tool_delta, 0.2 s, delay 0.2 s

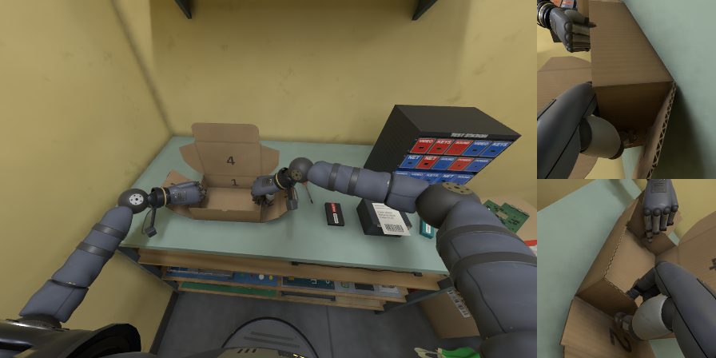R -26 532 396, -7 99 14, -99 -8 10, 0, tips 14 36 124, 17 56 126, 6 45 63, -10 42 56, -22 41 51. L -260 537 443, 9 65 75, -99 10 4, 0, tips 15 -41 123, 17 -52 125, 6 -45 63, -10 -43 56, -22 -41 51. Base. Head 7 46. Camera 572, 0 72 70, 100 0 0

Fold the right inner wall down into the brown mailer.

R493489420498496503514t501491500i498512499m500499507r500499508l500498506 L507501506500500500500t508465481i511544467m500500500r500500500l501500500 B500500500
